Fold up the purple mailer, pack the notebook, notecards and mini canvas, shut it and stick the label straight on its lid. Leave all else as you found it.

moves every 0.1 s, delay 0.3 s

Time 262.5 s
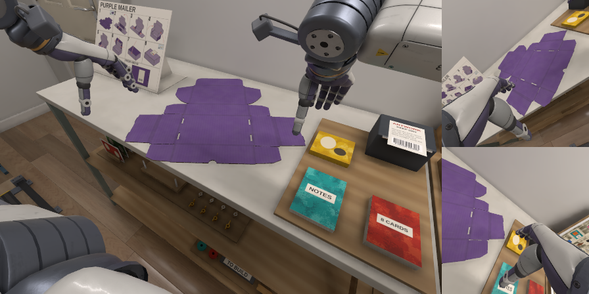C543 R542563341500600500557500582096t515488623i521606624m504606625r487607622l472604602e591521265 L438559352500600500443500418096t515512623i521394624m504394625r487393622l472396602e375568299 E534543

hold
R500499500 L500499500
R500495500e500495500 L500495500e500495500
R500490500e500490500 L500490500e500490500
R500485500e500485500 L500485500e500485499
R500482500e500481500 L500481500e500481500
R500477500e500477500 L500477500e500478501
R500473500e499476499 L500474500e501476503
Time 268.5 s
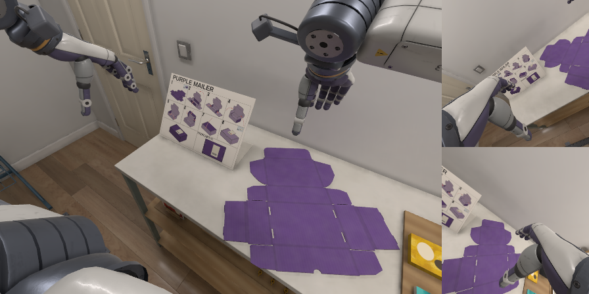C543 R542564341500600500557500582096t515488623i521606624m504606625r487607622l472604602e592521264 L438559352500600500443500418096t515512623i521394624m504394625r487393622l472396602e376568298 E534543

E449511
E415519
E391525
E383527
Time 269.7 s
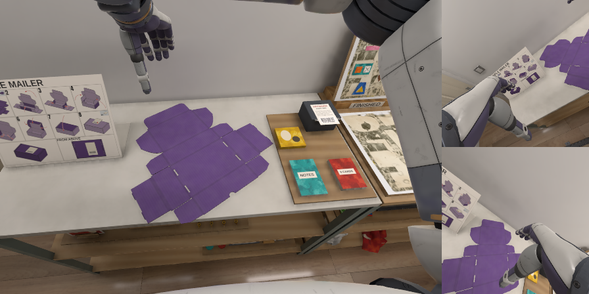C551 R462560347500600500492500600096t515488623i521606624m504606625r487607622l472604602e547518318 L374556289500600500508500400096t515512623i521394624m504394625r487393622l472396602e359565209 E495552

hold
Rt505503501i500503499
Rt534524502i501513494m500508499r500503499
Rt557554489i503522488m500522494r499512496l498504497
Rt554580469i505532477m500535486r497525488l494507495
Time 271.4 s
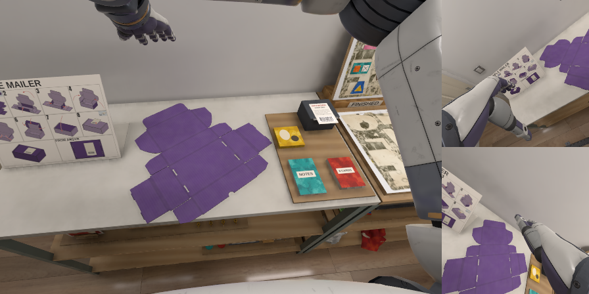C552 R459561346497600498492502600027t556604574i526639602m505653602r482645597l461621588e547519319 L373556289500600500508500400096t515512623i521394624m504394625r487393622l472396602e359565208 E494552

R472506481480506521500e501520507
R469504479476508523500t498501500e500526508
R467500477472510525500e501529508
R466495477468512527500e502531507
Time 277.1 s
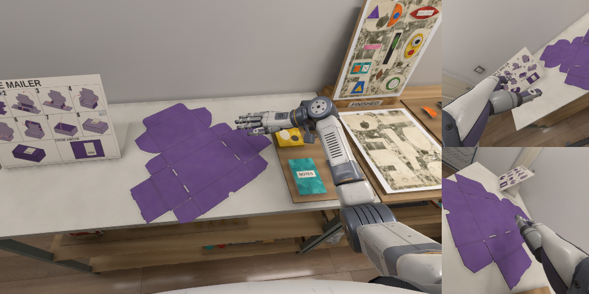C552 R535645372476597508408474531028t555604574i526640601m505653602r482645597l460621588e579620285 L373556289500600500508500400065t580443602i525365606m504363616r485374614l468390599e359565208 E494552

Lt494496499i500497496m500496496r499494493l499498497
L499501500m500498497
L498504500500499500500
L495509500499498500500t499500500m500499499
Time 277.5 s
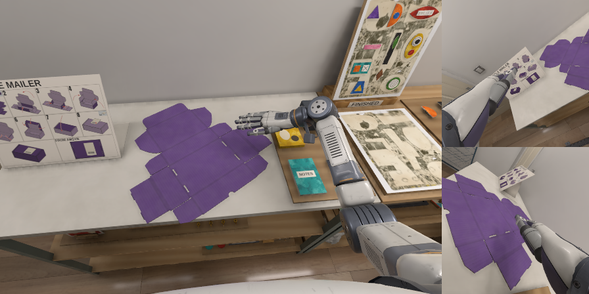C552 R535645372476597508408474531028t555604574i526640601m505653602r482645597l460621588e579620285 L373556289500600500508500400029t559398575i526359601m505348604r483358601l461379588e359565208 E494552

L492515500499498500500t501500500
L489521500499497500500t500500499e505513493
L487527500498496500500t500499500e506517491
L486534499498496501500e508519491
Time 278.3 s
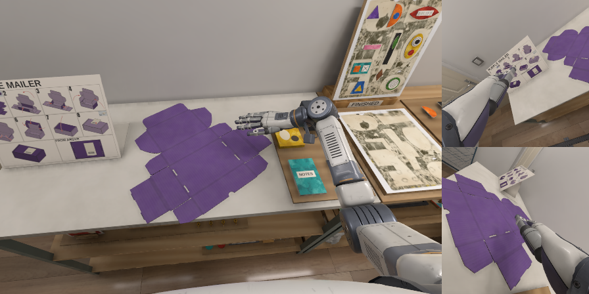C552 R535645372475597508408474531028t555604574i526640601m505653602r482645597l460621588e579620285 L366571289500600497515497401028t556396574i526359601m504347602r482355597l461379588e361571203 E494552

Rl499504495 L500560499497499500500t499500500e520534490
L507564500497500500500e522535492
L515565502497502500500e525536494
L524564505498504500500e527537496
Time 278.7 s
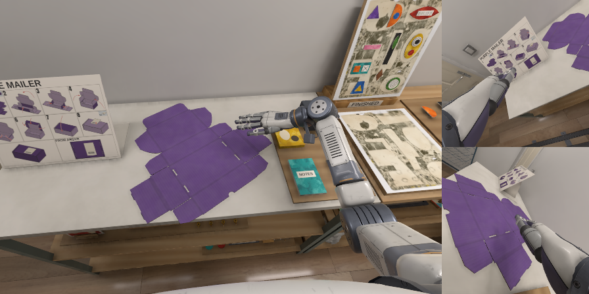C552 R535645372476597509408474531028t555604574i526640601m505653602r482645597l461618591e579620285 L363590288500600492519492402028t556396575i526359601m504347602r482355597l461379588e367583198 E494552

L533562508499506499500e530538499
L542558511501508499500e532538501
L549552514502510498500e534536503
L556546517503511498500e535535506
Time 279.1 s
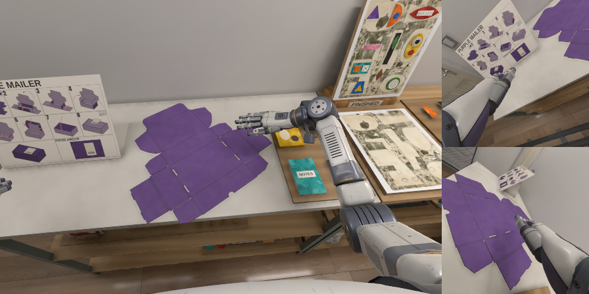C552 R535645372476597508408474531028t555604574i526640601m505653602r482645597l460621588e579620285 L370620289500599488515488402028t556396574i526359601m504347602r482355597l461379588e377598196 E494552

L561538520505511498500e535532508
Ri500503496 L565530521507512498500e536530510
L566521522508512498500e535526511
L566513522508512498500e534523513
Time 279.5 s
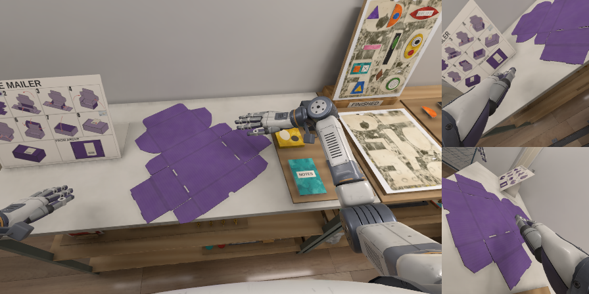C552 R535645372476597508408474531028t555604574i526640601m505653602r482645597l460621588e579620285 L392641295501600490501490400028t556396574i526359601m504347602r482355597l461379588e391613197 E494552

L563505521509511498500e532519513
L559499520510511498500e529516512
L554495517510510499500e526514511
Rl500499500 L549493515509508499500e523511511
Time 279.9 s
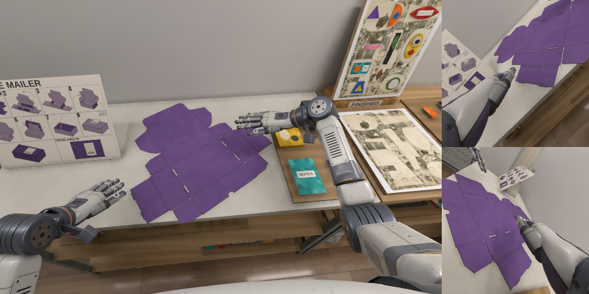C552 R535645372476597508408474531028t555604574i526640601m505653602r482645597l460621588e579620285 L416649303502600499486500401028t556396574i526359601m504347602r482355597l461379588e405625202 E494552

L542491512507507499500e520508510
L532491510506505498500e516506508
Rl499504495 L524492507505504498500
L515495504504503499500
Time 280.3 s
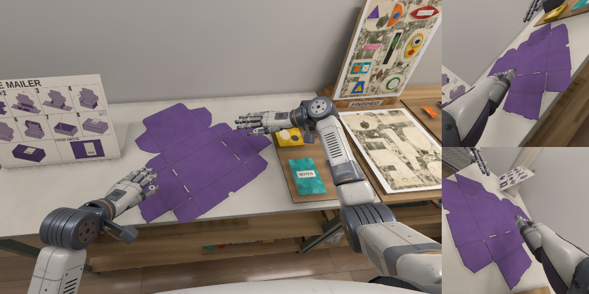C552 R535645372476597508408474531028t555604574i526640601m505653602r482645597l461620589e579620285 L441647312505599513471514405028t556396574i526359600m504347602r482355597l461379588e417631207 E494552

L508497502
hold
hold
hold
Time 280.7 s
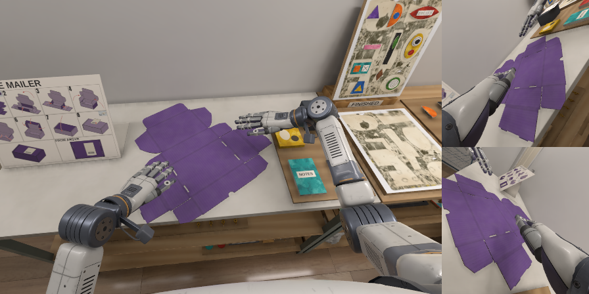C552 R535645372475597508408474531028t555604574i526640601m505653602r482645597l460620589e579620285 L451644314507598520466521408028t556396574i526359600m504347602r482355597l461379587e422633209 E494552

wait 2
L499501500
hold
Rl500502497
hold
Ll500500499
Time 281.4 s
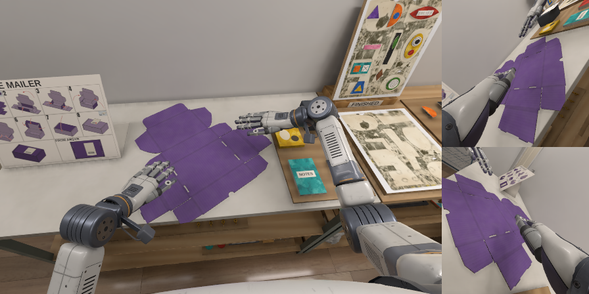C552 R535645372475597508408474531028t555604574i526640601m505653602r482645597l460621588e579620285 L451644315507598520466521408028t556396574i526359600m504347602r482355597l461378587e422633209 E494552

R500503500 L500503499
R499518500 L500518499
R499535500 L500535500l500500499
R499545500 L500544500
R500542500 L500542500
R500526499 L500526499l499496495
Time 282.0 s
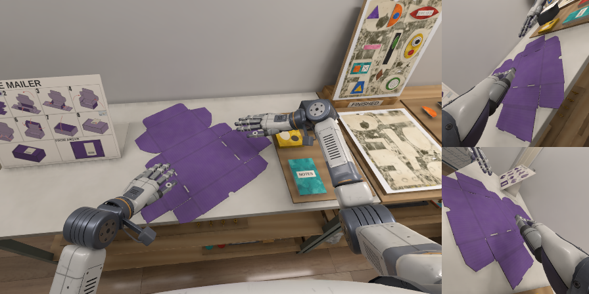C552 R535650372475597508408474530028t555604574i526640601m505653602r482645597l461620588e578621284 L451649314507598519466521408028t556396574i526359600m504347602r482355597l461380589e422633208 E494552

R500510499500500500500
hold
hold
L500500501
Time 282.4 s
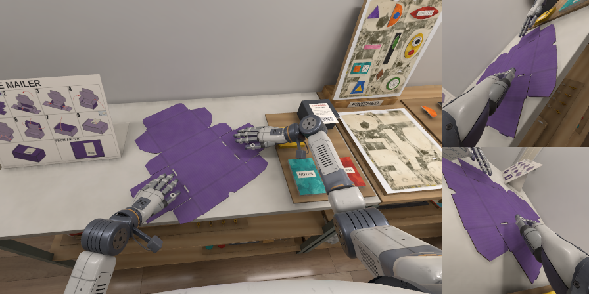C552 R534664371475597508408474531028t555604574i526640601m505653602r482645597l461620588e575623283 L451663314507598519466521408028t556396574i526359600m504347602r482355597l461381590e422631203 E494552

hold
R501506501 L500506501
R501517501 L501517501
R500526501 L501526501e506501499
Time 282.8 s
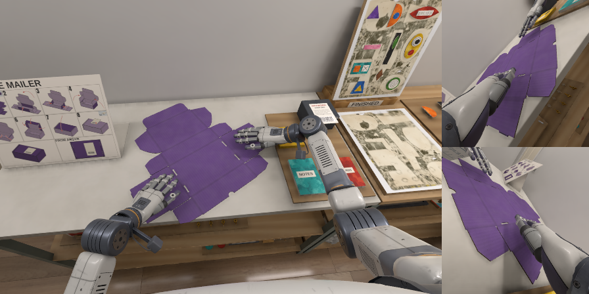C552 R534664371475597508408474531028t555604574i526641601m505653602r482645597l461621588e575623283 L451663314507598520466521408028t556396574i526359600m504347602r482355597l461380589e422631203 E494552

R500529502 L501529501e506501499
R501523502 L501523501
R501511500m500501499 L500512500
R500508490499502498500i500501499 L496508497498502501500r500501501
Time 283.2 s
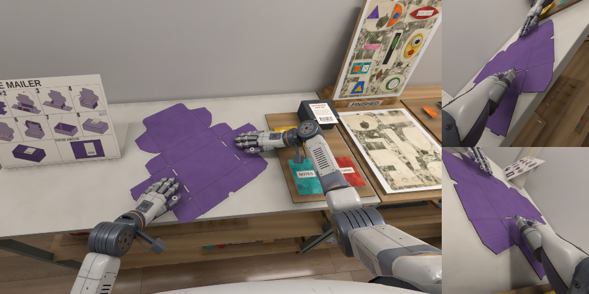C552 R535670372475597508408474531028t555604574i526641601m505653602r482645597l461621588e574623284 L451669315507598519466521408028t556396574i526359600m504347602r482355597l461380589e423631203 E494552

R499507474498505498500i501501499m500499501r500499501 L490506494497505501500i501500499r500501502
R499506459499507498500 L485505489497507501500i501503503r500501502
R498504451499507498500i503499501 L482504486497508501500i501501500r500501502
R498503449499507498500i503499501m502496505r502497504l500502497 L481504485497509501500i500504503m500504505r500502503
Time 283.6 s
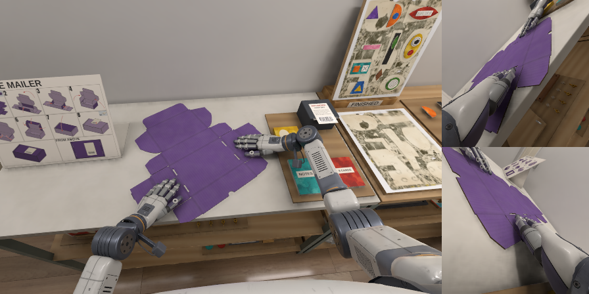C552 R535675370474596509410472533032t555604574i525645595m503657598r482647595l461621588e573623283 L450673315508597522465524409032t556396574i526355596m504344598r482354596l461380589e422631203 E494552

R499503453498507498500i502498501m502495506r502496504e506512446 L483505487496509501500i501501499m500504505r500502503
R501504454498507498500m502494506r502496504l500499500e504508446 L483505487496510502500i500504502m500504506r500501502
R501504453498507498500i502498500m502494506 L483505486497511502500i501501499m500505506r500501501
R502504452498507498500i502498500m502493507r501497504l499502497 L484505485497511501500m500506507r500502502
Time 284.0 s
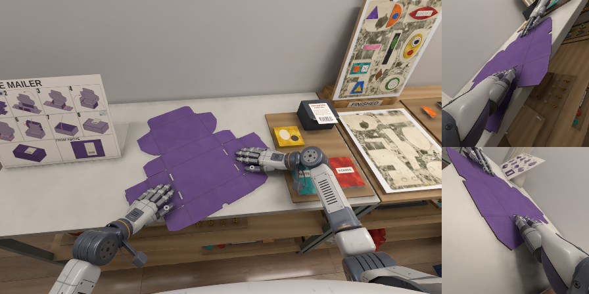C551 R534675352475596513414472543032t555604574i527645595m504656598r482646596l461621588e577631262 L443673311511597521454524414031t556396574i527356597m505344599r482354596l461380588e408626202 E494552

R503505452498508498500i501500498m501495506r501496504l499503495 L486505485497512501500i500501499m500507508r500503503
R504505453498508498500i500498500m501495506r501496505l499504495 L489505487496512501500m499507508
R505505454498508498500r500497504e495492447 L491505487496512501500r500502501
R505504453498508498500i499499501r500496505l499502497e493489447 L493505486497512501500i500501502m500507508r500503503
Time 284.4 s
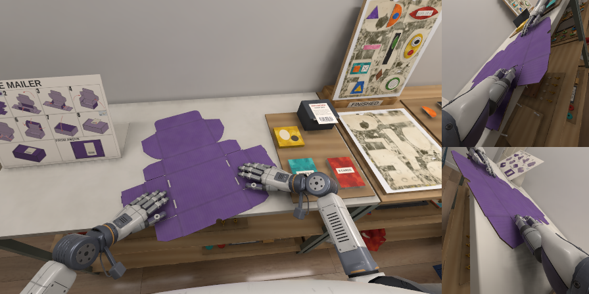C551 R534675334477596515419472552030t555604574i528644595m505655599r483645597l461620589e578633239 L437673305513597520442524422031t556396574i528356595m505344599r483354597l461379588e392617203 E494552

R505503452498508498500i499499502m501494507l500499500e492485447 L495505485497512501500i500501503r500502501
R505503458497506498500m501494508e493485456 L497505488497511502500m501508509r501503502
R505504471497504498500i499499503m501493508l500502497 L499505491496508502500m501508509r501502501
R503505483497503498500m500492509l499504495 L500505494496505502500i499501502r501501500
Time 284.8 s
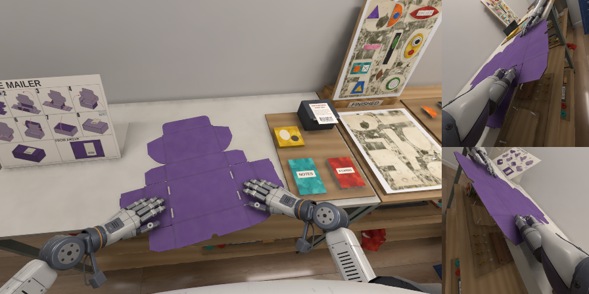C552 R536675315479596519426472562031t555604574i528644594m505656599r482646596l461621588e576630216 L434673301516597518430524433031t556396574i527357595m503344599r482355597l461379588e379607206 E494552

R502505492i499498503r500495505 Li499501502m502509509r501500499
Ri499498503 Lr501500498
Ri499498503m501491509r501495505 Li500501502m503509510r502499496
Ri499498503m501491510l500499500 Lm503510510r502498495
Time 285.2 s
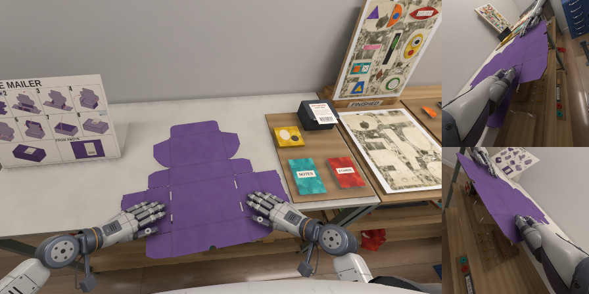C552 R537675305480596520430472566031t555604574i527644595m504655600r482645597l461621588e574625203 L434673298517597516424524439031t556396574i527356596m503345600r481355598l461379588e375603208 E494552

R502506497m501490510 L500506497m503510511r502498495
R502508497 L500508497m503511512r500499499
R502509495m501490510r501495505l499503496 L500509497497502502500i500501502m504512512r499500501
R501508490497501498500i500497503m501490511l499504495e502496493 L498508498497504502500
